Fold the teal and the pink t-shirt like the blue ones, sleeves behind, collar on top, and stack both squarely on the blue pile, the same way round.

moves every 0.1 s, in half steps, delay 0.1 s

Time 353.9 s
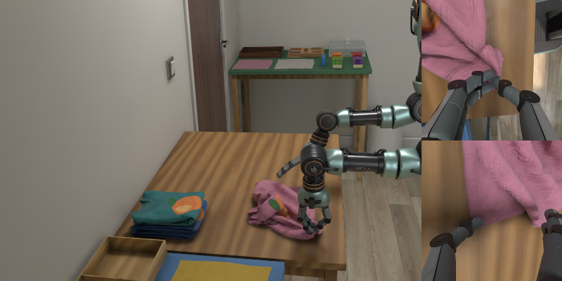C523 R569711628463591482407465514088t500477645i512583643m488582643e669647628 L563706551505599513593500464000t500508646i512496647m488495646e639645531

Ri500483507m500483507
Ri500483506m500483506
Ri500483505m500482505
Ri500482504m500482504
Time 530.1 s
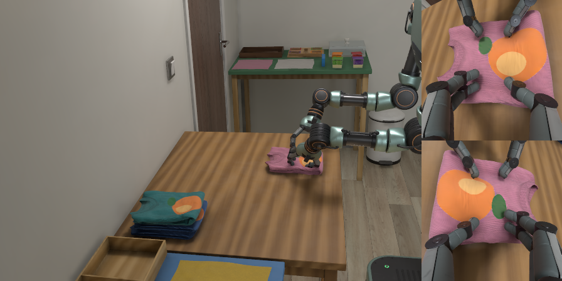C523 R580709689458574448410463520040t500471645i512528646m488528647e683663703 L574709663484574565590537480040t500529646i512472646m488472646e661663606

B494500500
B496500500
B498500500
R502502499500500500500
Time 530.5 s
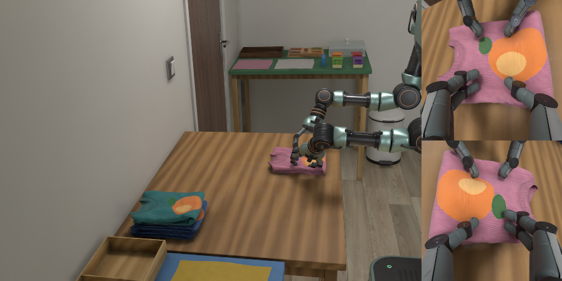C523 R582709688458574448410463520040t500471645i512528646m488528647e685663702 L576709662484574565590537480040t500529646i512472646m488472646e663663605

Rt500496502 B499500500
B498500500
R504502499 B497500500
Rt500496501 B496500500
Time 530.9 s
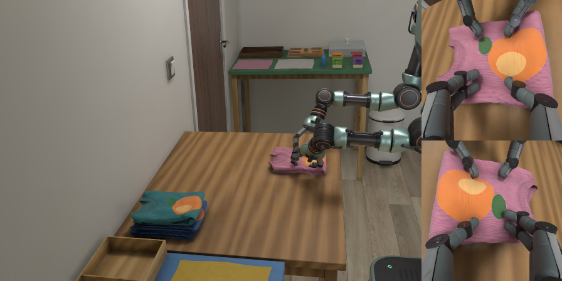C523 R582709688458574448410463520040t500471646i512528646m488528647e686663702 L577709662484574565591537479040t500529646i512472646m488472646e664663605

B495500500
B493500501
Rt500495500 B492500501
B491500500
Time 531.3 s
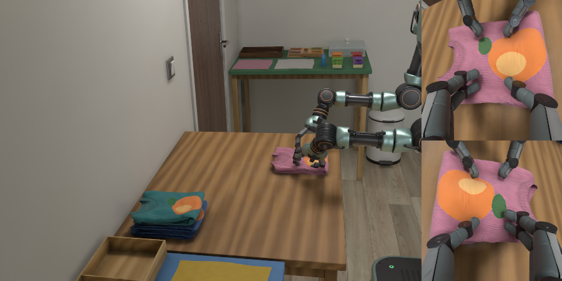C523 R585709687458574448410462520039t500472646i512528646m488528647e688663702 L579709661484574565591537480040t500529646i512472646m488472646e666663605

B491500500
B490500500
B489500500
B489501500
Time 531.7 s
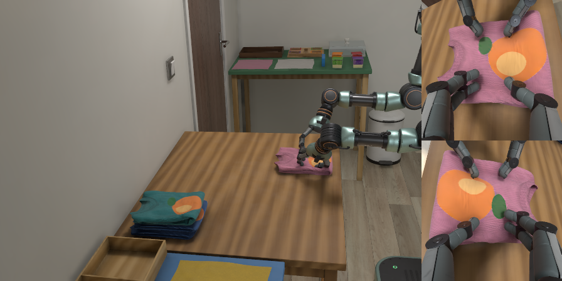C523 R589709686458574448410462520040t500471645i512528646m488528647e692663701 L583709660484574565591537480040t500529646i512472646m488472646e670663604

B489501500
B489500500
B490500500
B490500500
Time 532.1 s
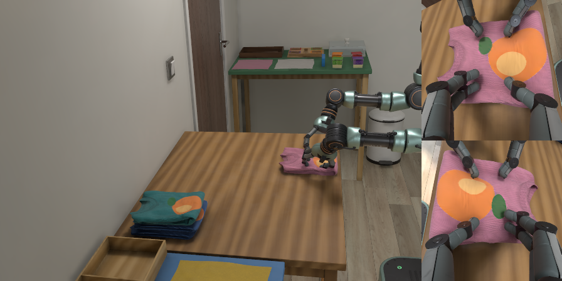C523 R593709685458574448410462520040t500471645i512528646m488528647e697663700 L587709659484574565591537480040t500529646i512472646m488472646e675663603

B491500500
B491500500
B492500501
B492500500
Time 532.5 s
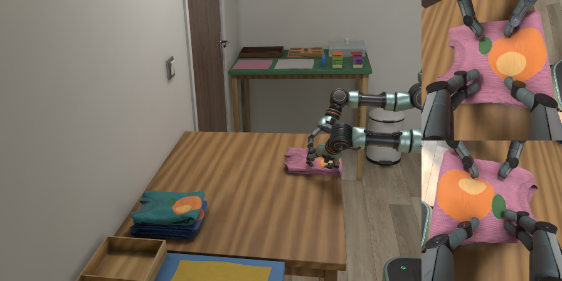C523 R597709684458574448410462520040t500471645i512528646m488528647e700663699 L591709658484574565591537480040t500529646i512472646m488472646e678663602

B494500500
B495500500
hold
B498500500
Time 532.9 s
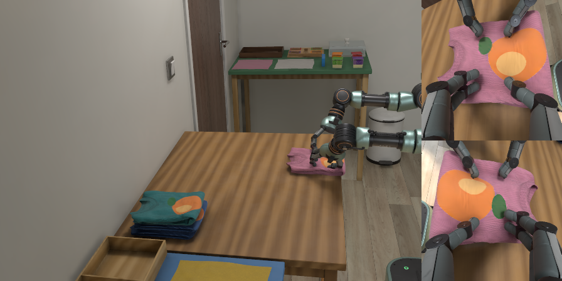C523 R599709684458574448410462520040t500471645i512528646m488528647e702663698 L594709658484574565591537480040t500529646i512472646m488472646e680663601

B497500500
Lt500504500 B491500500
Lt500504500 B485500500
B485500500
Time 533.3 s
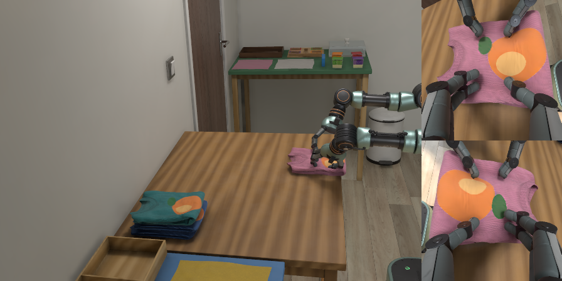C523 R601709683458574448409463520040t500471645i512528646m488528647e705663698 L595709657484574565591537480039t500528645i512472646m488472646e683663600

hold
Lt500504501
hold
hold
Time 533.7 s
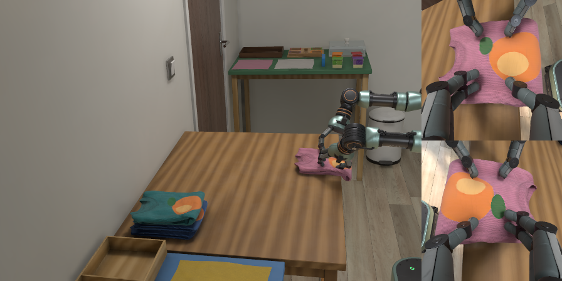C523 R605709682458574448410462520042t500469646i512528646m488528647e707663697 L600709656484574565590537480042t500531645i512472646m488472646e685663600

Rt500499500m500499500 Lt500500501
Rt500504499i500497499m500497499
Rt500508498i500495499m500494499
Rt500508498i500495499 Lt500500501
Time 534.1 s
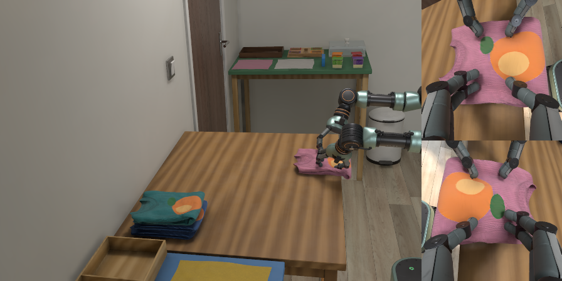C523 R605709682458574448409463520039t500470645i512527646m488527646e707663697 L599709657484574565591537480041t500530646i512472646m488472646e685663600

Rt500505499 Lt500499500
Rt500502500i500498500
L502498501500500500500
Rt500500501
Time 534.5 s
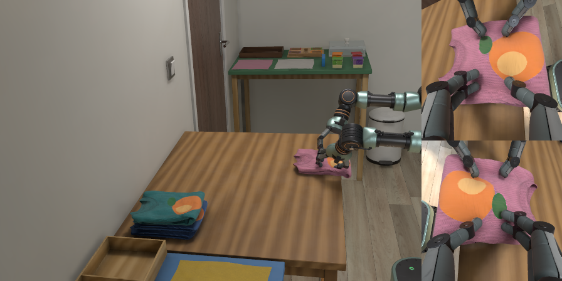C523 R605709683458574448409463520029t500476644i512523645m488523646e707663697 L599709657485574565591537480040t500529646i512472646m488472646e685663600

hold
Rt500499501i500500501
hold
hold
hold
Rm500500501
Lt500501499
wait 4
Lt500500501
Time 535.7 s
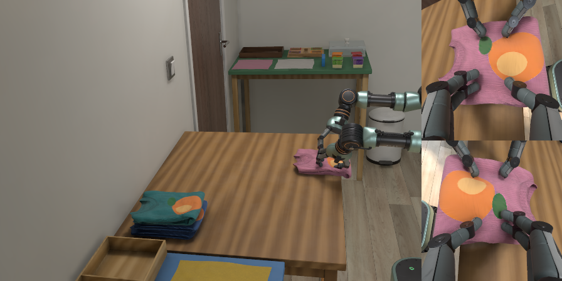C523 R605709683458574448409463520030t500476645i512523646m488523647e707663697 L599709657485574565591537480040t500529645i512472646m488472646e685663600

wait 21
Lt500501500
hold
hold
hold
hold
hold
hold
hold
Lt500501501
L502500499
R504500499 L505500497
R509500498 L507500498
R509500497 L509500498t500501500
R509500497 L509500498
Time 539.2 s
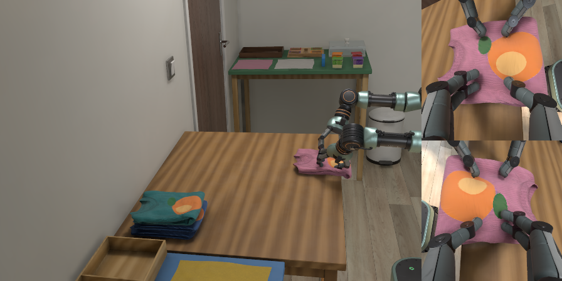C523 R605709683458574448409463520029t500476645i512523646m488523647e708663697 L600709656485574565591537480039t500528646i512472646m488472646e686663600

R509500497 L509500498
R509500498m500499500 L509500498
Lt500503500
hold
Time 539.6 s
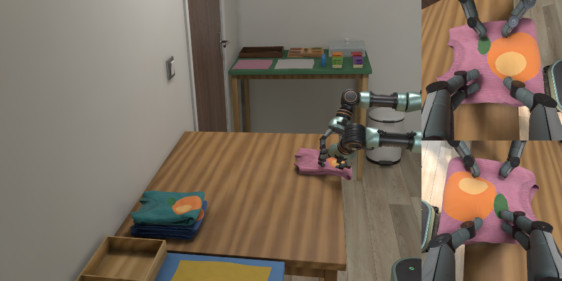C523 R607710682458574448409463520029t500477645i512523646m488522647e709663696 L601709656485574565591537480038t500528645i512472646m488472646e688663600

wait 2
Lt500503501
R502496499t500498501i500501500m500501500 L502496501t500512500i500492500m500492500
R502490499t500493501i500506500m500506500 L502490499t500516500i500490500m500490500
R502484499t500487501i500512500m500513500 L502484499t500517500
R502476499t500486500i500514500m500514500 L504478499t500512500
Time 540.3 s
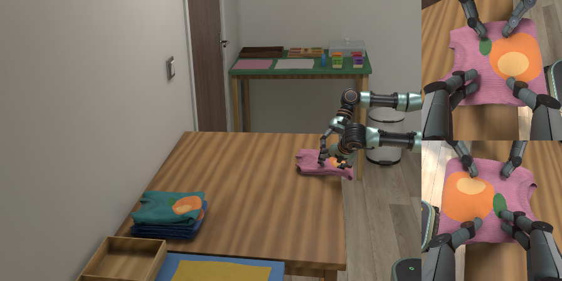C523 R607709682458574448409463520034t500474645i512525647m488525647e710663696 L601708656485574565591537480056t500538645i512465646m488465646e688663600

R504470499t500488500 L504470499501500502500t500507500
R502464499499500504500t500494500 L502464501503500505500t500499500
R502464501500500508500t500498500 L502464499504502507500t500494500
R502464501498498512500 L501464498505502510500t500493500
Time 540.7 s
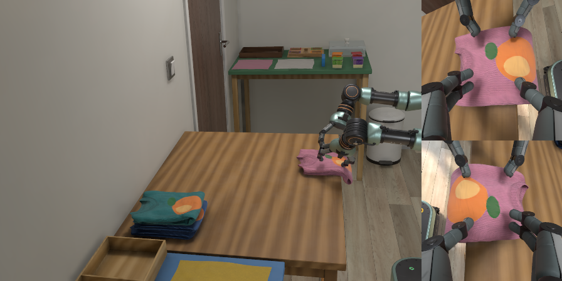C523 R607703682457574448410462520058t500461645i512537647m488536647e710663695 L601703656484574566590538480067t500546645i512463646m488463646e689663600

R502466499500498515500m500501500 L499466496507502512500t500495500
R502472499501498517500 L500472494508502515500t500497500
R502478499501498517500 L502478494507502517500
R502484499501500517500 L504484495506502516500
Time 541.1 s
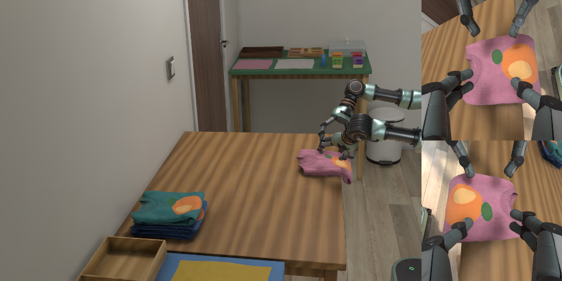C523 R607696682450568447414452519059t500461645i512537646m488537647e714664695 L601696655477568570585548481060t500539645i512463646m488463646e692664598

R504488499501500517500 L503490497506500516500
R504492501503500518500 L501494496506500516500
R504494501502498515500 L503496497504500514500
R502496499501498511500 L502496499503502509500
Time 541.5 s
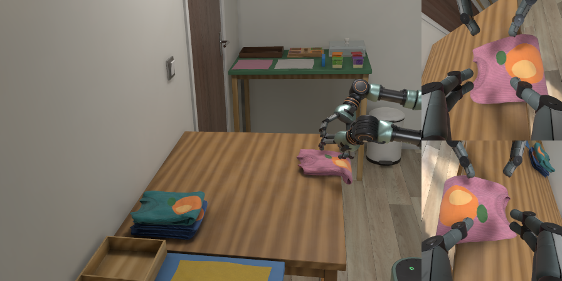C523 R607694682442563448421442518059t500461645i512537646m488537647e719664694 L601694654470563572579558482059t500539645i512463646m488462646e697664596

R502498499500500506500 L502498499502500507500
L502498499501500502500
L502498501
hold
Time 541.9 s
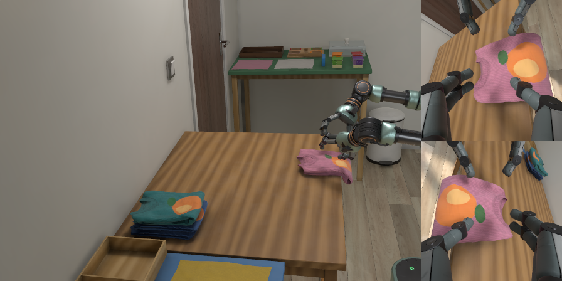C523 R607694682440560448423439518059t500461645i512537646m488537647e720664694 L601694654468561573577561483059t500539645i512463646m488462646e697665596

hold
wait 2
R500498500 L500498500
R498498501 L498498501 B498500500
R493498502 L493498502 B496500500
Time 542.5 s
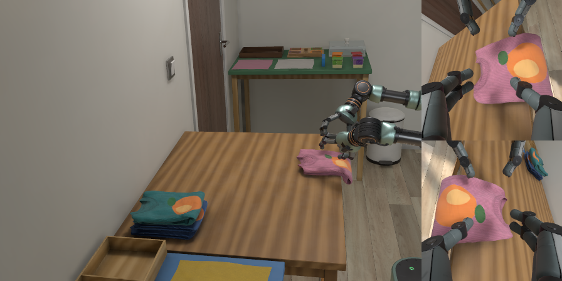C523 R607694682440560448423439518059t500461645i512537646m488537647e720664694 L601694654468561573577561483059t500539645i512463646m488462646e697664596

R491498503 L491498503 B494501500
R489498503 L489498503 B492501500
R484498504 L486498504 B490501499
R482498505 L482498505 B489501499
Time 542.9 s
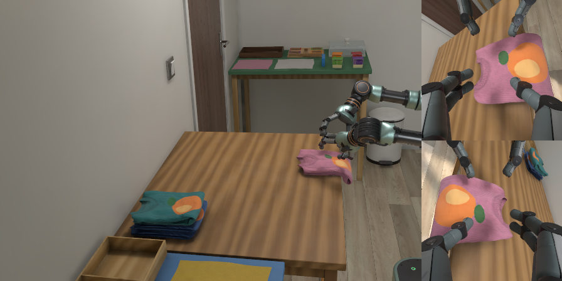C523 R607694682440560448423439518059t500461645i512537646m488537647e720664694 L601694654469561573577561482059t500539645i512463646m488462646e697664595

R479498508 L479498506 B488501500
R477498508 L477498506 B487501500
R473498506 L473498506 B486501499
R472498508 L472498508 B485501499
